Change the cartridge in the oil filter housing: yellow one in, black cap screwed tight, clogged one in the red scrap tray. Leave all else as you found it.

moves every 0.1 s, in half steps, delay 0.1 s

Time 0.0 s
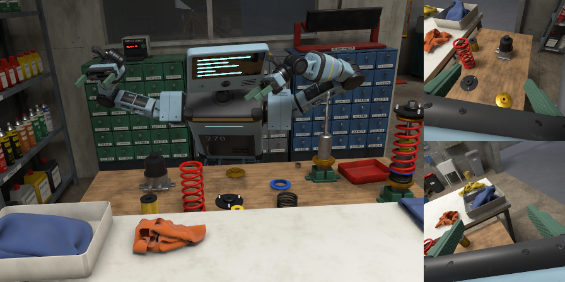C521 R383570585475528407404505527110e368606686 L530592583419550471480523595110e640584634

hold
R501494502 L501494502
R501482504e503480508 L499482503e498478508
R501466504e503460512 L501466504e497456514
R501452504498500501500e506444515 L501452504497500499500e498444516
R501446502e510434518 L501446502e496442515
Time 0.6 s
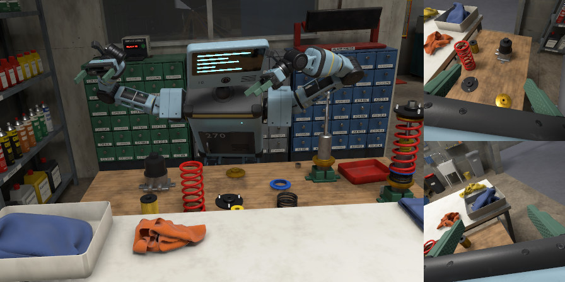C521 R383565586475528407404505527110e368601688 L530586584419550471480524595110e640579635

R500450500e508438516 L501452497e495446511
R499456498e506444513 L499458498e497450509
R499462498e505450511 L499462498e497454507
R500464500e505452511 L500462500e497456507
R500464500e505454511 L502462499e499456506
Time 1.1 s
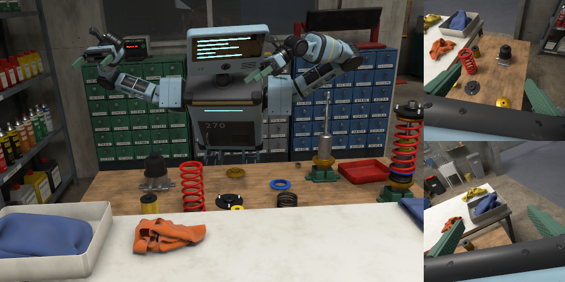C521 R383552586475528407404505527110e370585692 L530574584419550471481524595110e639565638

R499462498e504450509 L501462497e497454507
R498462497e506450508 L498464497e496454505
R499472496e503456508 L498472497e498458504
R501484497e501470504 L501484497503500501500e499468503
R501496497502500499500e498488501 Le501486502
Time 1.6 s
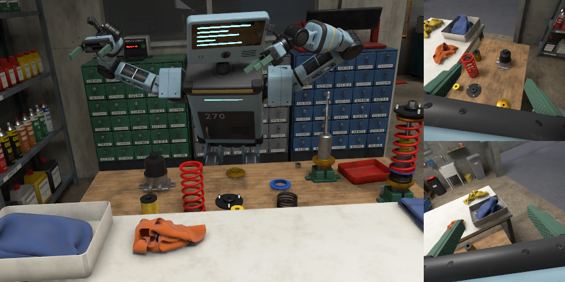C521 R383543585475528407404505527110e372572695 L530564583419550471481524595110e638553640

Re500498500
L499500498
hold
hold
B500499500
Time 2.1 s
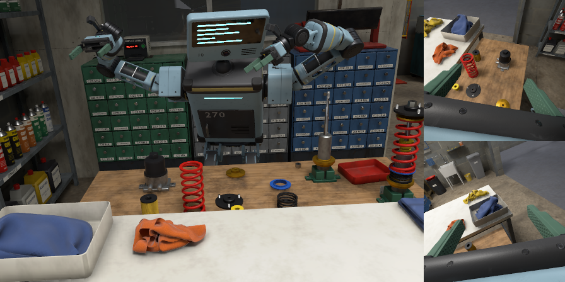C521 R383543585475529407404505527110e372570695 L530564583419550471481523595110e638552640

B499496500
B499493501
B498489501
B497484501
B497480501
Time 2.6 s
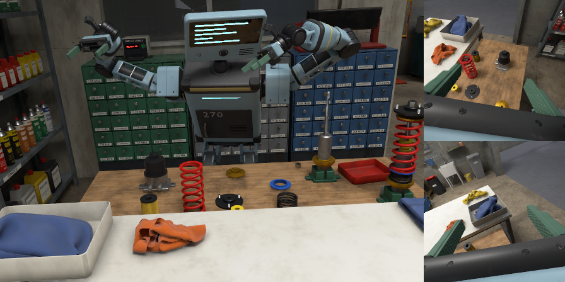C521 R380543585476529407404505527110e369570695 L527564584419550471480523595110e636552641

B496477502
B496474502
B495471502
R498500501 B495469502
B494467503
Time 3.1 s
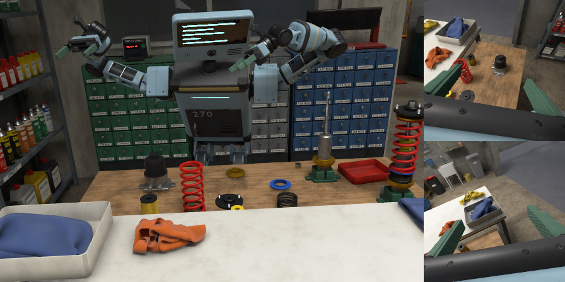C521 R367543589476529407404505526110e356570699 L514564589419550471480523595110e624552646

B494464503
B494463503
B494462503
L500500500 B493462503
B493461503
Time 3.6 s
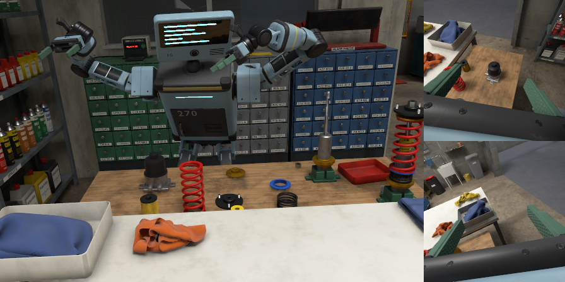C521 R349543593477529407403505525110e338570703 L496564595419550470479523595110e605552653

B494462502
B494462502
B494463503
B494465503
B494467503
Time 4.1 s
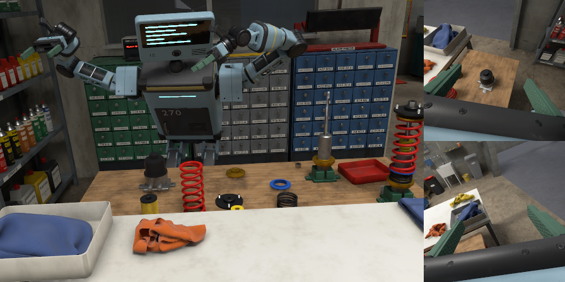C521 R330543598478529407403505524110e318570708 L478564601419550469478523595110e586552660

B495469502
B495471502
B496474502
B496478502
B497481501
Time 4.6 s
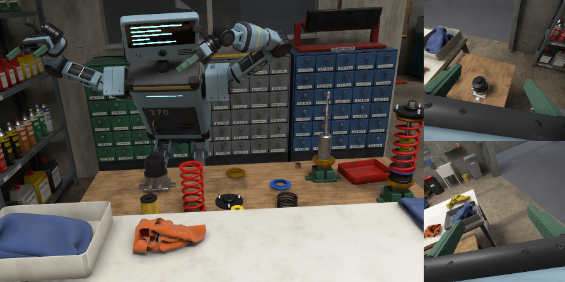C521 R316543602479528406403505523110e302570711 L463564606420550468477523595110e571552666

B497485501
B498489501
B499493501
hold
hold
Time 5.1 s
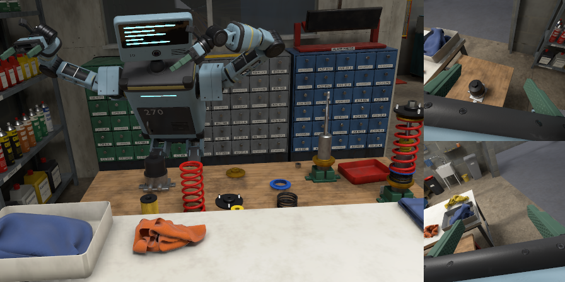C521 R310543603479528406403505523110e295570712 L457564608420550468477523594110e564552669

hold
hold
hold
R507518496496492483500 L522506511502500499500
R516536492494484463500 L546512525505500497500
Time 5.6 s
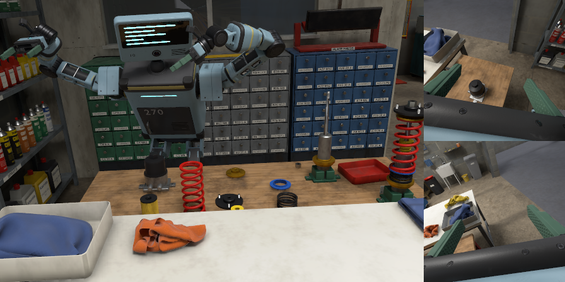C521 R311543603480528406403506523110e295570712 L458564608420551468477523595110e564552669

R522550490493476447500 L560516532507500496500
R528560488495472436500 L566520533507500496500
R535574484503468423500 L566524533508498497500
R543580481515468415500 L566526530508496497500
R549584479525470413500 L568532529507496496500
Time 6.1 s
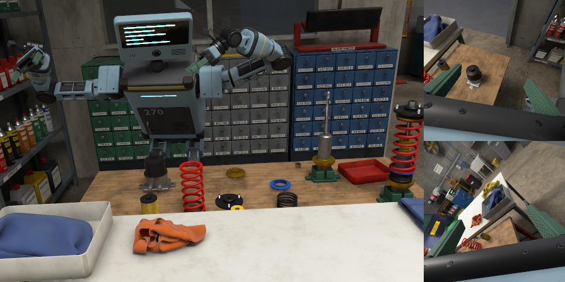C521 R318559600521528406421561500110e288600699 L474570617421554470476518595110e574568675

R552584477537472415500 L567536527507496496500
R557584474548476417500 L565540524507496496500
R561578473555480424500 L561544519507496496497
R569572470562484431500 L558550514507494496500
R576562466569490439500 L554554509508494497500
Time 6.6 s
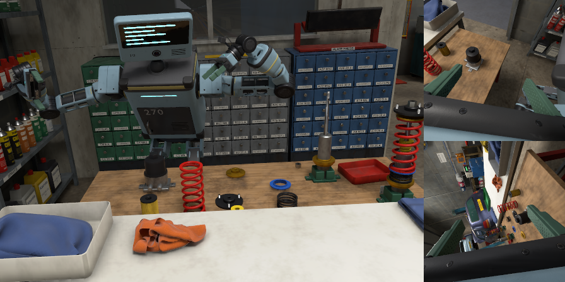C521 R333581593563531429482595525110e291617689 L491580623424558470473513595107e579599669

R582550461575496447500 L548558504508492497500
R592540457580502453500 L545562499506492498500e475594495
R599528457584510460500 L539566493505492497500e473586504
R605516458587518465500 L534570486505490497497
R604506461586528473500 L525568480506490498500
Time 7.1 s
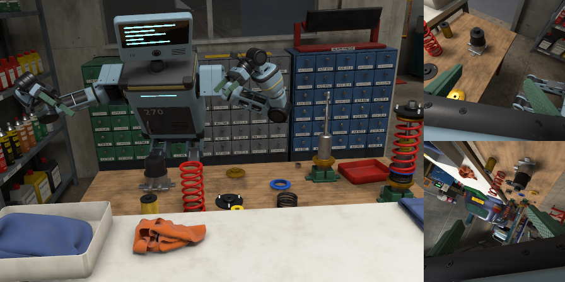C521 R358592583578542454520553583110e296617669 L503596623427561468466509594107e573628664

R602502465583534480500 L516566474506490498500
R598496470578540483500 L510562469504488499500
R597496473576548487500 L505560465504488499500
R595496477572554492500 L499556460504488499497
R595498479567560496500 L491552455504488499500
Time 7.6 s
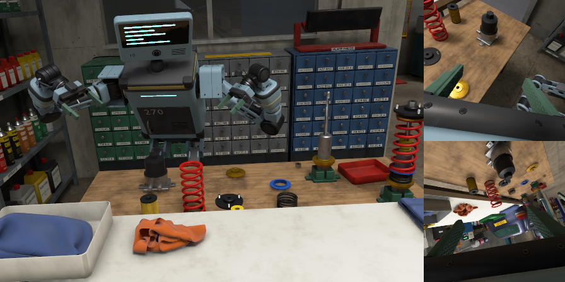C521 R385592575572560465555482582110e309609645 L506613615431562464457504590101e565644668

R590500483563564496500 L484546451503486501500
R586506485558568497500 L474532447503486501500
R584510489555572499500 L466522446503486501496
R581518491552578501500e575448454 L459514450503484501500
R580526494550584502500e583448458 L458510459502484503500
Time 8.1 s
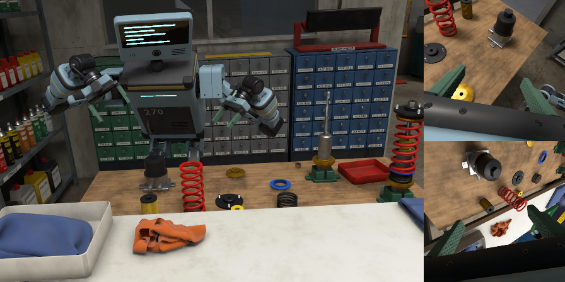C521 R409593571550579465586452516110e327595628 L500622601435564458446501584097e564646667

R576536494547586502500e588460462 L472504476
R571542498543588502500e591472467
R561554497541590504500e592480472
R554554497537592504500
R544562497537592504500
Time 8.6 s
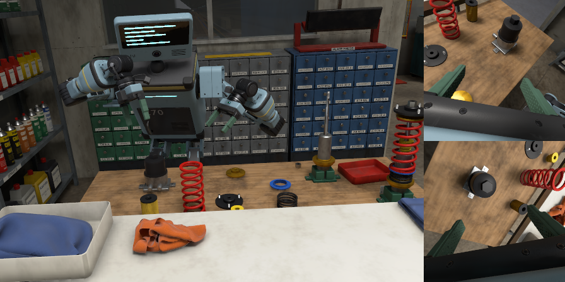C521 R426603570524593471570463439110e351585619 L495623597437563455441500581097e564644663

R537566494535590505500
R528564491533586506500
R520560491529580507500
R513548494522564504500
R507534496515546504500
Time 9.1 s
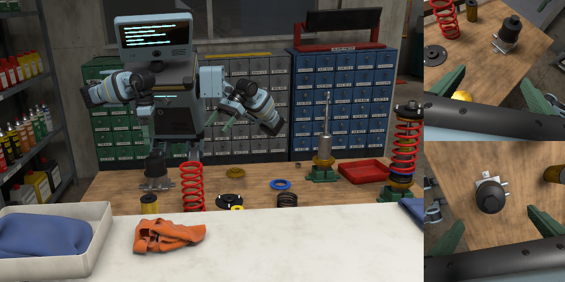C521 R436621568501600495495495400110e374588616 L495623597437563454441500581097e564645663

R502516496508524502500
hold
hold
hold
R502528503498498501497e492510498
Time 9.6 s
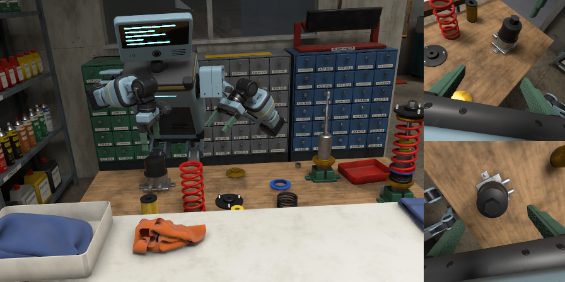C521 R436624568500600500480500402110e380590616 L495623597437563454441500581097e564645663

R503556505497498499493e482526495
R503572505e482538495
R503572505500500500495
R504562502
R501558502500500500495 L500500500
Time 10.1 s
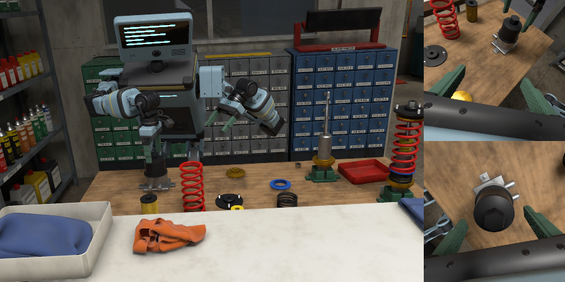C521 R437640569500600499481499402098e377596615 L495623597437563454441500581097e564644663

R500550500
R498546501
R500526500
R500510500500500500460
R500500500500500500460
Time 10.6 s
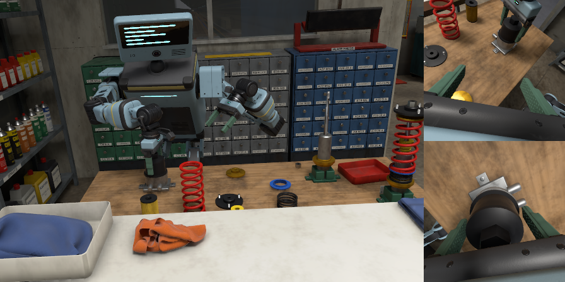C521 R437650569500600499480499402093e376604615 L495623597437563454441500581097e564644663

R500500500500500500460
R500500500500500500490
R500500500500500500490
R500500500500500500490
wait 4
R500500500500452500500
R500498500500402500500e502492499
R500498500502382499500
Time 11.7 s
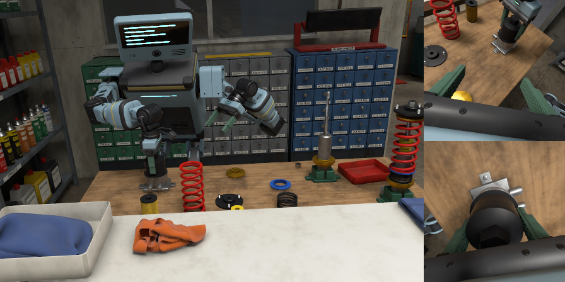C521 R437650569500600499503499400075e376604615 L495623597437563454441500581097e564644663

R500498500502380499500
R500498500502382499500e502494499
R502498499502382499500
R502498499502382499500
R502498499502380499500e500490500
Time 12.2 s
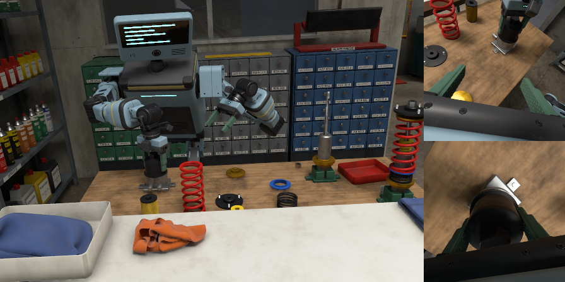C521 R437650569500600499585499448075e375602615 L495623597437563454441500581097e564644664

R502498499502382499500
R502498499502382499500
R502498499503382501500
R502498499503382501500e506492501
R502498499502382499500
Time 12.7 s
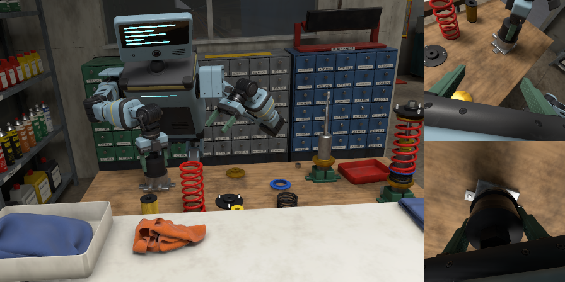C521 R437650569500600500579500561075e375602615 L495623597437563454441500581097e564644663

R502498499502382499500
R502498499502382499500
R503498501503382501500e506494501
R503498501503380501500
R503498501503380501500
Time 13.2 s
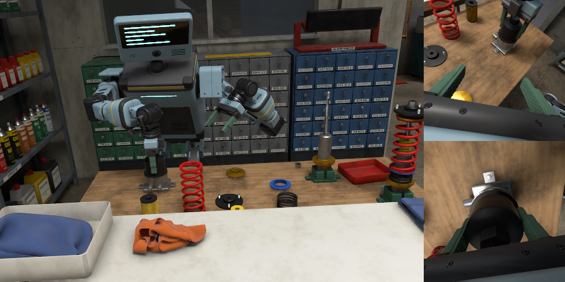C521 R437650569500600500483500598075e375601615 L495623597437563454441500581097e564644663

R503498501503382501500e506494501
R503498501503382501500
R503498501503380501500
R503498501503382501500e506496501
R501498502503382501500
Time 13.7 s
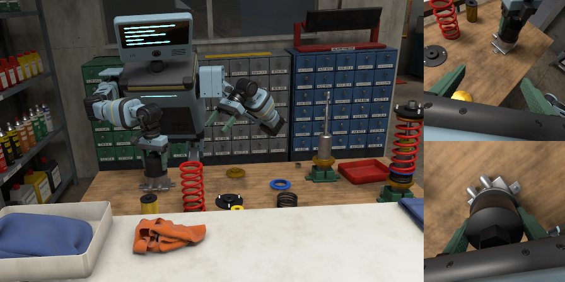C521 R437650569500600499408500540075e375600615 L495623597437563454441500581097e564644663

R501498502503382501500
R501498502501382502500e504496499
R501498502501390502500
R500498500501430502500
hold
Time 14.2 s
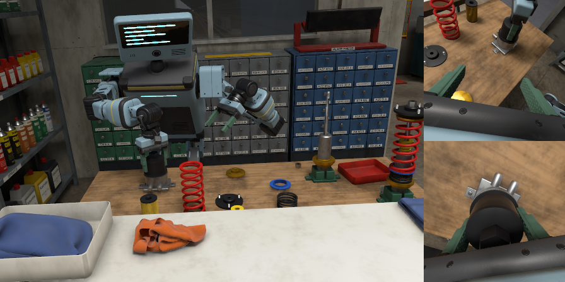C521 R437650569500600499426500433075e375600615 L495623597437563454441500581097e564644663

R500500500501496502500
hold
hold
R500500500501500502518
hold
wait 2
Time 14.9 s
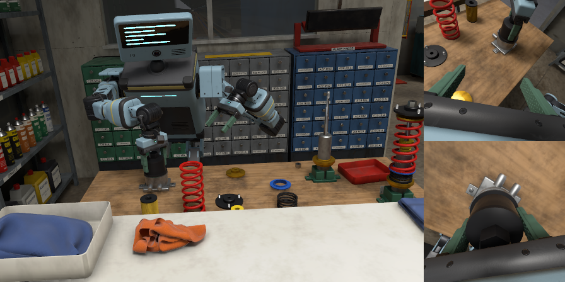C521 R437650569500600499429500430076e375600615 L495623597437563454441500581097e564644664

hold
hold
R500500500500508500500
R500500500500548500500
R500500500500590500500e500496500
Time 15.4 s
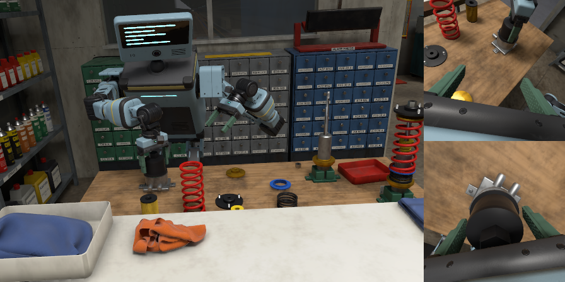C521 R437650569500600499425499434093e376600615 L495623597437563454441500581097e564644664

R500500500500612500500
R500498500498616501500
R500500500501616502500
R501500502500616500500e502498499
R500502500500618500500
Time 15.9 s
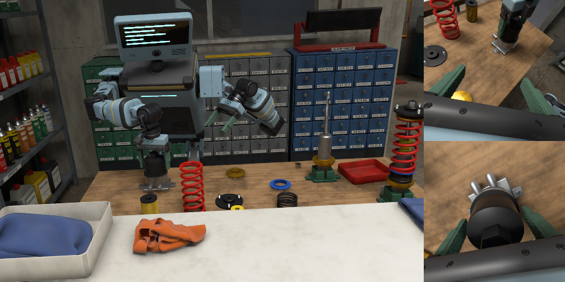C521 R437650569500600500405500531093e376600615 L495623597437563454441500581097e564644664

R497500499499616503500
R500500500501616502500e503500501
R501500502500616500500
R500500500500616500500
R500500500500616500500e502502499
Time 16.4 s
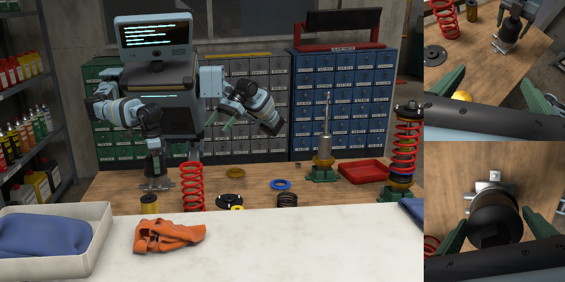C521 R437650569500600500482500598093e376600615 L495623597437563454441500581097e564644663

R500500500501616502500
R500500500499616503500
R500500500498616501500e497500499
R500500500498616501500
R500500500500618500500
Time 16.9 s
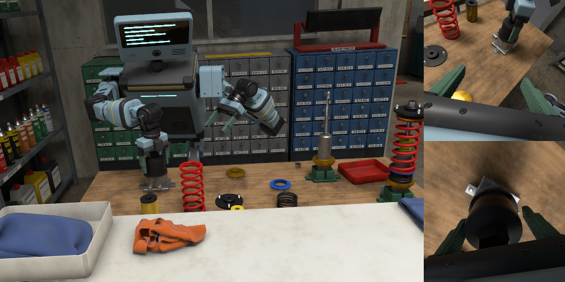C521 R437650569500600500571500571093e376601615 L495623597437563454441500581097e564644664

R501500502500616500500e496498501
R500500500500616500500
R499500498500618500500
R500500500500618500500
R500500500500608500460
